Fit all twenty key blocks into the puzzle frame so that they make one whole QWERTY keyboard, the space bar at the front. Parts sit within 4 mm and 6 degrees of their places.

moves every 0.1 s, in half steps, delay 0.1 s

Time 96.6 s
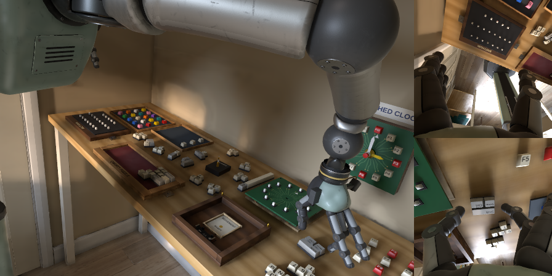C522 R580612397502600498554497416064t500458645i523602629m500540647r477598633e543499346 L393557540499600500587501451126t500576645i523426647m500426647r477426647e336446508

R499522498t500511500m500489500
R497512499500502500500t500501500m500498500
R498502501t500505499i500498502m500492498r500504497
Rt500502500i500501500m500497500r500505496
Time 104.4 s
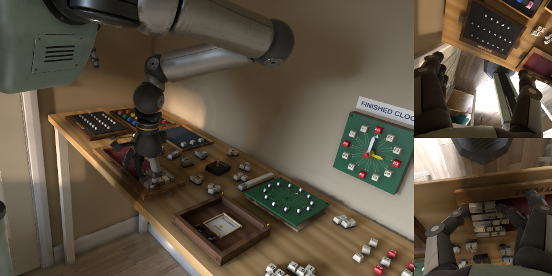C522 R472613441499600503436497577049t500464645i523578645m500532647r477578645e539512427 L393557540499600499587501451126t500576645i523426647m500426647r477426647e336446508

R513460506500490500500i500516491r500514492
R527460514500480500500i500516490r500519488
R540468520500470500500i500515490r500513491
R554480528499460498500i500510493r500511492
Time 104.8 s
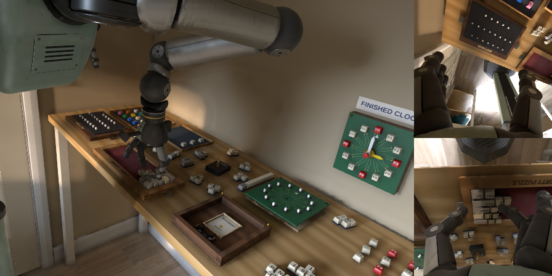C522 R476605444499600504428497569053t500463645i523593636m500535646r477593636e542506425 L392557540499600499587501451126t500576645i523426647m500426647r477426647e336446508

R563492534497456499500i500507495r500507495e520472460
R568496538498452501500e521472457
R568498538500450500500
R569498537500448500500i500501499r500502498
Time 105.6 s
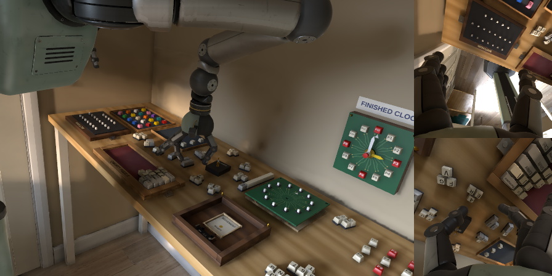C522 R505603461496600501400496503054t500463645i523602629m500535646r477601631e549496410 L393557540499600500587501451126t500576645i523426647m500426647r477426647e336447508

R574498544499444498500e494484518
R573498543500446500500e494486518
R573500540500446500500e489490525
R574498541499444498500
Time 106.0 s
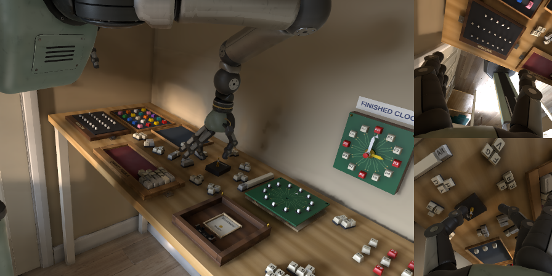C522 R522603471496600499407496462054t500463645i523602629m500535646r477601631e548493411 L393557540499600499587501451126t500576645i523426647m500426647r477426647e336446508

R575498543499442498500
R574504541500444500500
R573512540500446500500
R567520537499450498500e481518546
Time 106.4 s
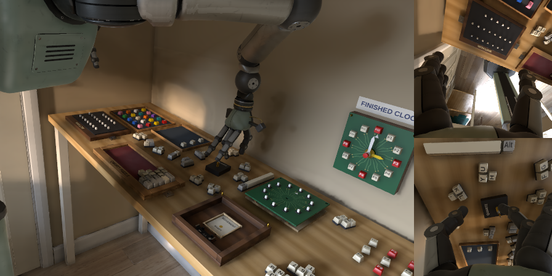C522 R538604481497600497431496428054t500463645i523602629m500535646r477601631e545491418 L393557540499600500587501451126t500576645i523426647m500426647r477426647e336446508

R556524531501458497500e478526541
R539524521501470497500e485532530
R523518512502482499500e491528520
R508510502500492500500e494520513
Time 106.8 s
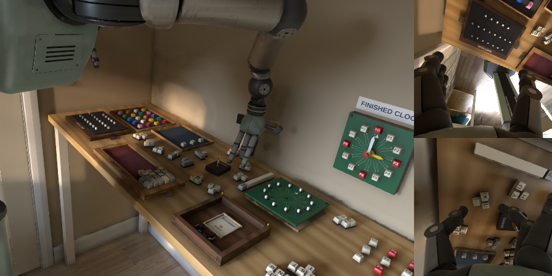C522 R549610487498600497454496411054t500463645i523602629m500535646r477601631e542496426 L393557540499600499587501451126t500576645i523426647m500426647r477426647e336446508

Re495508508
hold
hold
R499498498
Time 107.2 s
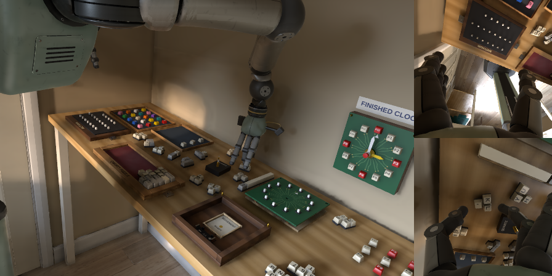C522 R550610488499600497456496410054t500463645i523602629m500535646r477601631e541498427 L393557540499600499587501451126t500576645i523426647m500426647r477426647e335447508

hold
R499500498t500502500m500498500r500502498
R496508498t500505500m500495500
R495518499t500509500m500492500
R495524499t500511500m500489500
R496524498m500492500
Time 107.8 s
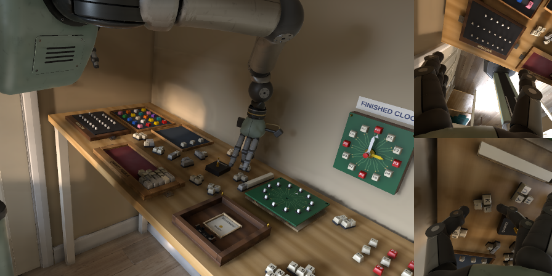C522 R549613488498600497456496410046t500467645i523602629m500531647r477600631e541499427 L393557540499600500587501451126t500576645i523426647m500426647r477426647e335446508

R499514498500502500500t500504499i500499501m500494499r500502498
Rt500501500i500500499m500499500
hold
Rt500504499i500499500m500495499
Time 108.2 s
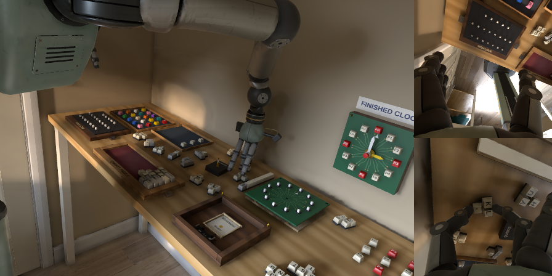C522 R549616488498600496455496411032t500474645i523602630m500523646r477600632e540502428 L393557540499600499587501451126t500576645i523426647m500426647r477426647e335446508

Rt500507498i500498502m500490497r500499500
Rt500509498i500496504m500487496r500496503
Ri500494505r500494504
Rt500509498i500494505r500496503
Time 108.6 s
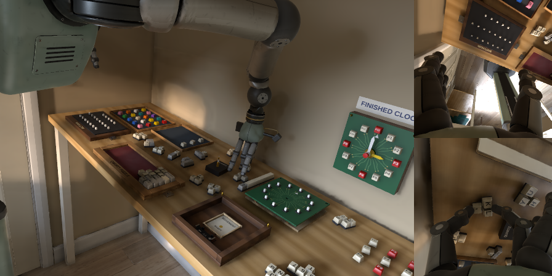C522 R549616488498600496455496411029t500475644i523600631m500522646r477596635e540502428 L393557540499600499587501451126t500576645i523426647m500426647r477426647e335446508

R496490498i500494505r500498502
R496480498500498500500i500493504
R490464495500490500500i500493504r500499500
R479448492500480500500i500493504r500499500
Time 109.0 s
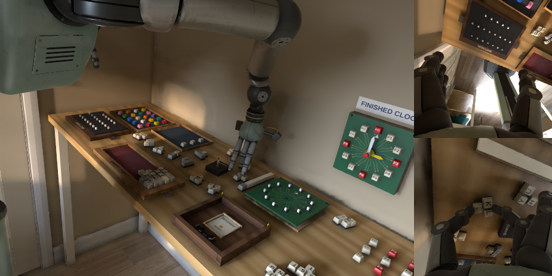C522 R548614488498600496456496411028t500476645i523592637m500522646r477589640e540500428 L393557540499600499587501451126t500576645i523426647m500426647r477426647e335446508

R464442487500468500500i500493504r500497502
R450440483500456500500r500495503
R443454479500448500500i500494503
R438470479498444501500i500495503r500498501
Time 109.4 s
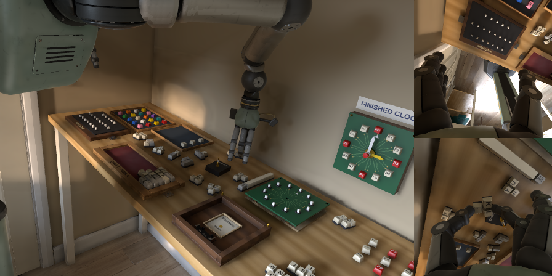C522 R541602486500600497478497403028t500476645i523584642m500522646r477587641e543491423 L393557540499600499587501451126t500576645i523426647m500426647r477426647e335446508

R437486477498442501500i500495503r500498501
R435494478498440501500
R438498479498442501500
R435498478500442500500
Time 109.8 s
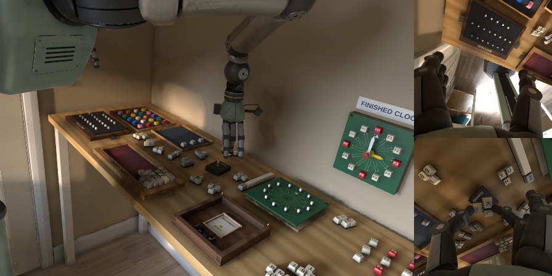C522 R528598481501600496522496402028t500476645i523579645m500522646r477583643e543487422 L393557540499600499587501451126t500576645i523426647m500426647r477426647e336447508

R435498478500440500500e490484515
R437498477498440501500e490488518
R437500477498442501500e496510512
R437500477499442503500
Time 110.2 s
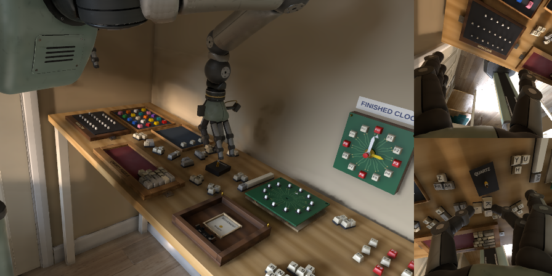C522 R514598476503600497563496422028t500476645i523578645m500522646r477583643e542484424 L393557540499600500587501451126t500576645i523426647m500426647r477426647e336446508

R437500477500440500500
R436498480500440500500
R435498478500442500500
R437498477500442500500
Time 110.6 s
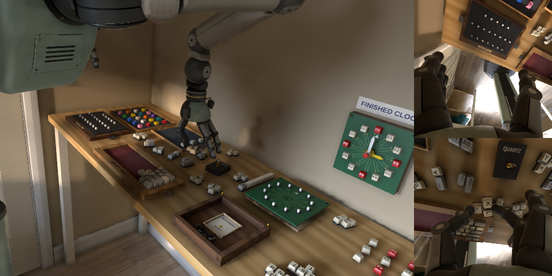C522 R500598472504600498590496457028t500476645i523578645m500522646r477583643e540484428 L393557540499600499587501451126t500576645i523426647m500426647r477426647e336446508

R435500478500440500500
R435500478498442501500
R437500477498442501500
R440500478500442500500e471496536
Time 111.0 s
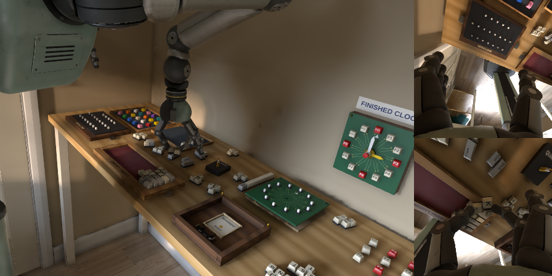C522 R486598467504600500600496501028t500476645i523578645m500522646r477583643e535484435 L393557540499600499587501451126t500576645i523426647m500426647r477426647e336446508

R437510477500440500500e463504543
R438520479500442500500e462510546
R444530480500448500500e463524543
R455534483500458500500e468530536
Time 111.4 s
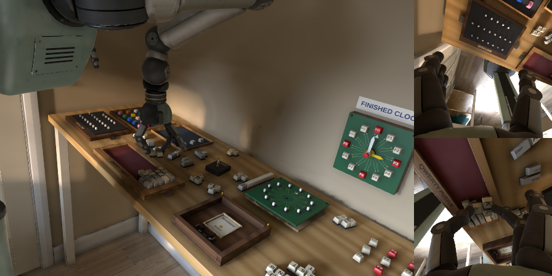C522 R473601463504600501589496544028t500476645i523578645m500522646r477583643e527485444 L392557540499600499587501451126t500576645i523426647m500426647r477426647e336446508

R468532486500468500500
R481520493501480502500
R491510494
R499502494500498500500
